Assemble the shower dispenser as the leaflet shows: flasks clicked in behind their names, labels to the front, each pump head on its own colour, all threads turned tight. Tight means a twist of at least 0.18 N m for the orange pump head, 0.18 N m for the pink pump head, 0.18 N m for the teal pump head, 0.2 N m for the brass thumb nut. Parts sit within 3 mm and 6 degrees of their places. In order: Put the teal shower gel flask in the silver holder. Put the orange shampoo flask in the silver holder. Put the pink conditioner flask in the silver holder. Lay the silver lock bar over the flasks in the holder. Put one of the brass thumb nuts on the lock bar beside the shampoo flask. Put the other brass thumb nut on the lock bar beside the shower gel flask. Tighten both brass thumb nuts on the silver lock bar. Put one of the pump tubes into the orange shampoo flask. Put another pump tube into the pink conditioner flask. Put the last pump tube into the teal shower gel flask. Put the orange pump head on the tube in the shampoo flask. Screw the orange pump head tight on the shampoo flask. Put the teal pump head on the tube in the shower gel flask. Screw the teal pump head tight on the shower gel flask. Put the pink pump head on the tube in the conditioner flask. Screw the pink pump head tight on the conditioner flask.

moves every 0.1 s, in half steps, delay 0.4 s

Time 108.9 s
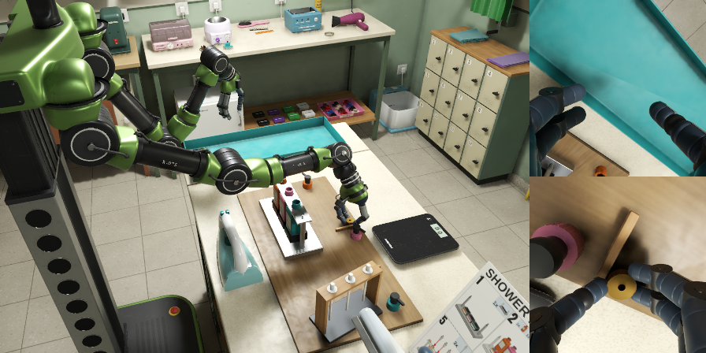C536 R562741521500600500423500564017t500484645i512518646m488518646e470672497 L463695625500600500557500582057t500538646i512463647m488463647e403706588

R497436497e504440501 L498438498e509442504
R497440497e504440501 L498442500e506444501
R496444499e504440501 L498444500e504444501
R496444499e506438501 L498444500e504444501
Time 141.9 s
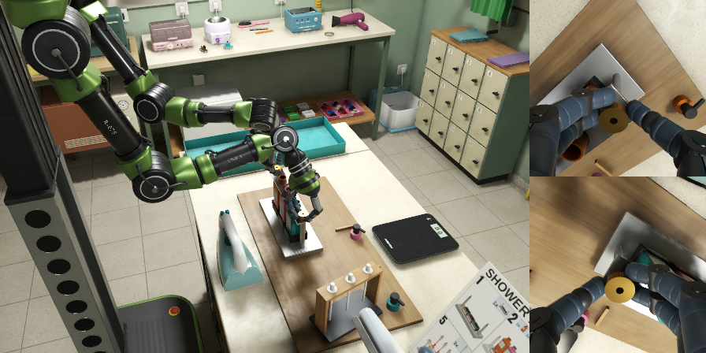C536 R521706490499600500420499560017t500482645i512516646m488517646e426659474 L502706549498600499549502587014t500516645i512490644m488479647e411651558

hold
hold
L498498502
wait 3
Rt500507498i500497499m500496499 Lt500494498m500508498
Rt500501500i500499500m500499500 Lt500499500m500501500
Rt500499500i500501500m500501500 Lt500501500i500499500m500499500
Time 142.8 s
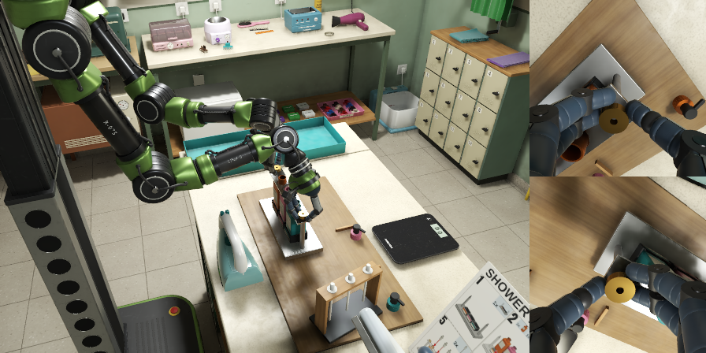C536 R521706490499600501420499560017t500482645i512516646m488517646e425659474 L502706549497600499549502587013t500515645i512490644m488479647e411651558

Rt500497500i500503500m500503500 Lt500503500i500497500m500497500
Rt500496500i500504500m500504500 Lt500504500i500495500m500496500
Rt500494500i500507500m500507500 Lt500507500i500491501m500494500
R498498500t500494500i500507500m500506500 Lt500508500i500489501m500493499
Lt500507500i500490502m500493499
Ri500503500 Lm500497499
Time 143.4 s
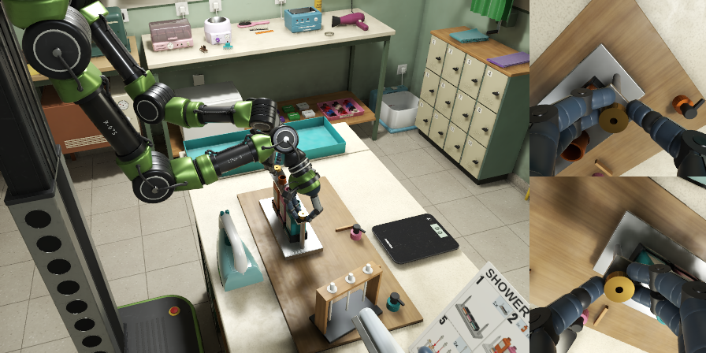C536 R521706490499600501420499560020t500480646i512517646m488518646e425659474 L502706549498600499549502587016t500517645i512489644m488478647e411651558

Rm500501500 Li500496501m500502500
Lm500504500
hold
hold
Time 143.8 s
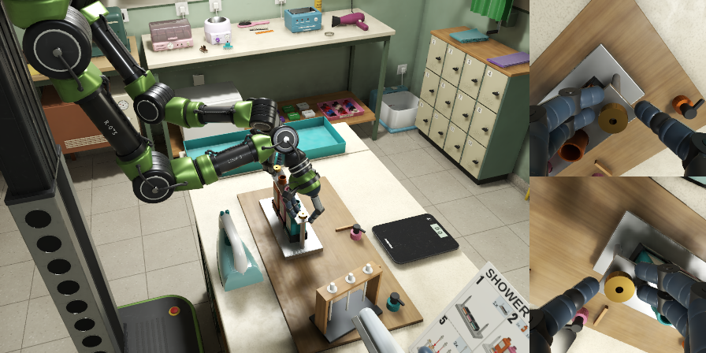C536 R521706490499600501420499560034t500474646i512524646m488525646e425659474 L502706549497600500549502587033t500525645i512478645m488471647e411651558

R498498502t500501500m500499500 L510498492501498496500t500496500i500504500m500504500
R499496504498492498500t500504499i500498500m500497500 L520498486500490492500m500504500
R499496504498464498500t500504500i500497500 L518496486499460494500m500504500
R499498504498432498500t500503499i500498500 L508498492499428496500t500498500
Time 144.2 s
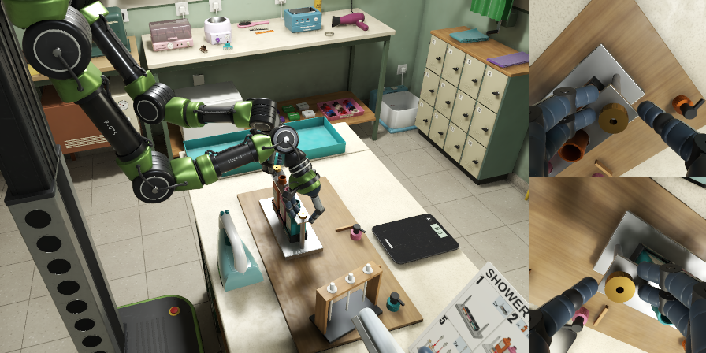C536 R521706490499600501420499560035t500473646i512525646m488526646e425659474 L502706549497600500549502587036t500527645i512475646m488473646e411651558

R500498502500408500500t500506498i500495499m500495499 L500498498500406498500
R498498502500404498500t500501500i500499500m500499500 L498498502500402500500t500497500i500502500m500502500
R500498500500430498500t500504499i500497499m500497499 L498498502502428500500t500500501i500500501m500499501
R500498500500462498500t500498502i500500501m500501501 L498500502502460502500
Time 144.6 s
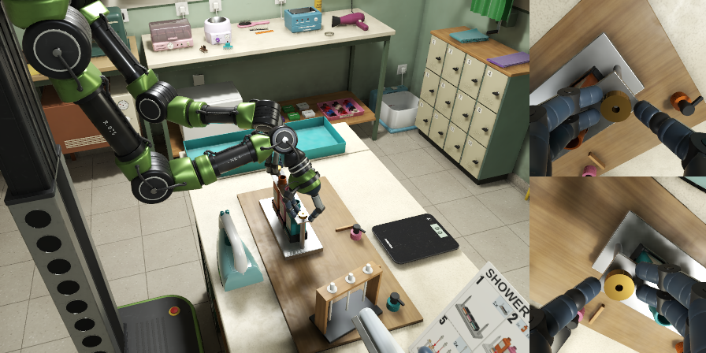C536 R521706491499600500414500550030t500476645i512524646m488523646e425659474 L505706548501600499538501593028t500523645i512478646m488477646e413649557

Rt500498501 Lt500501500i500499500
Ri500501501
hold
hold
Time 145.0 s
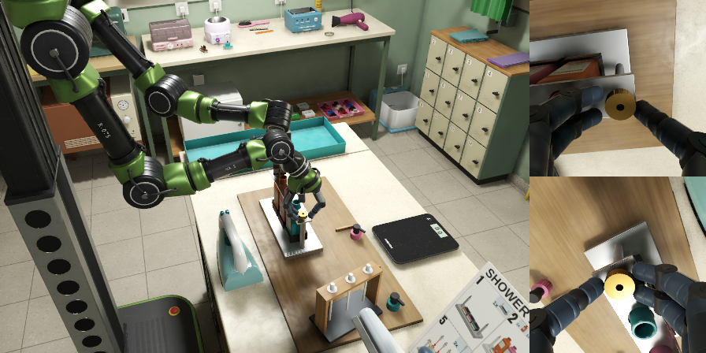C536 R522706491500600500400500504024t500480644i512521646m488521646e421660471 L505706547502600500489500599026t500522646i512479647m488479646e422643554

hold
Rt500504500i500496500m500495500 L495498503t500496500i500504500m500505500
R498498500500502500500t500505500i500495500m500494500 L493498503500502500500t500495500
Rt500505500i500495500m500494500 L491498504t500499500i500505500m500506500
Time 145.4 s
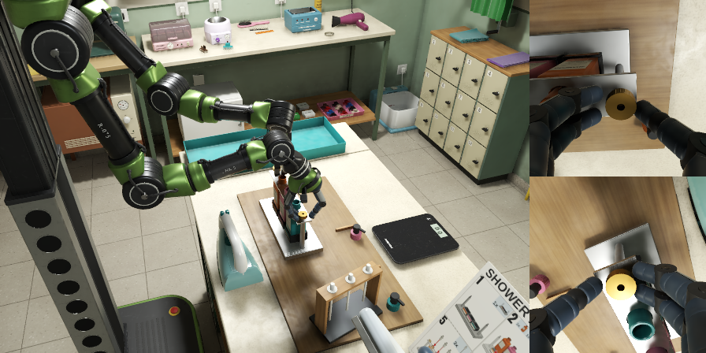C536 R522706491500600500400500501027t500477646i512522647m488522647e420661470 L505706547501600500486500599027t500523646i512478646m488478647e424642554

R498498500500510498500t500505500i500499500m500494500 L491498504500510500500t500501500i500505500m500506500
R496498499500546500500t500501499i500498499m500498499 L493498503500548500500i500505500m500506500
R496500499500588500500t500504498i500495498m500495498 L498500502500590500500i500499500m500506500
R498500500500620500500t500508497i500493498m500492497 L498500502500622500500t500496499i500502499m500502499
R498498500500634500500m500493497 L497500503500634498500t500492498i500505498m500504498
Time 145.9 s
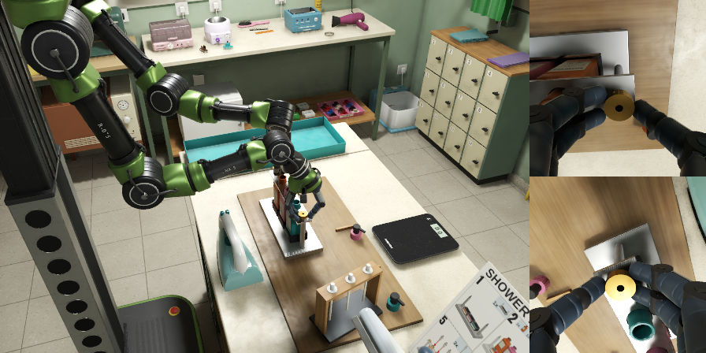C536 R522706491500600500400500502020t500481646i512519647m488518647e420661470 L504706548501600500486500599021t500521646i512482647m488483647e423642554

R498496502498640500500 L497498503500640498500t500488496i500509497m500506497
R498496502498640500500t500508497m500492497 L497498503501640496500i500509497m500507497
R498496502498640500500t500509497i500494498 L499498504501640496500t500490497i500510497m500508497
R498496500498632500500t500511496i500493498m500491497 L499498504501632496500
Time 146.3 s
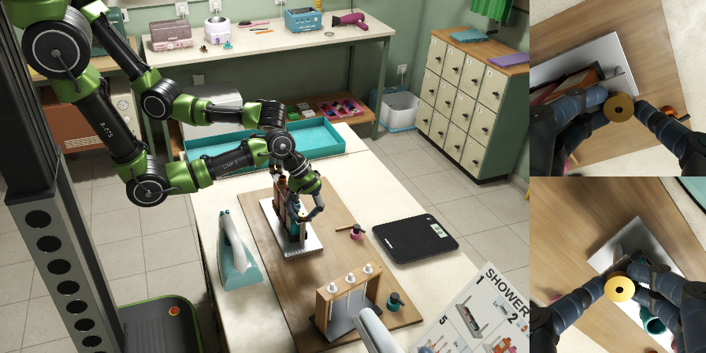C536 R521706490499600501409499541018t500482645i512517646m488517647e423660472 L504706547500600499527501596019t500522646i512482647m488488647e416647556

R498496500498594500500 L501496504501596496500
R498496500498550502500t500510496
hold
hold
